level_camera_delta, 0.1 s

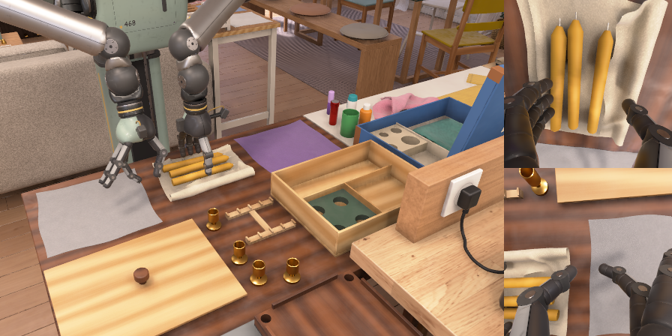R -256 621 916, 18 94 -30, -86 0 -51, 30, tips 0 -25 145, 23 100 131, 0 23 146, -23 101 130. L -142 655 1038, 0 100 -1, 51 0 -86, 96, tips 0 58 145, 23 -56 147, 0 -56 147, -23 -56 147. Base. Camera 1505, 0 55 84, 100 0 0

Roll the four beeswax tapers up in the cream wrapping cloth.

R500500500500500500499t500500500i500503497m500500500r500501499 L497500504500500500501t500501500i500500500m500500500r500500500 B500500500
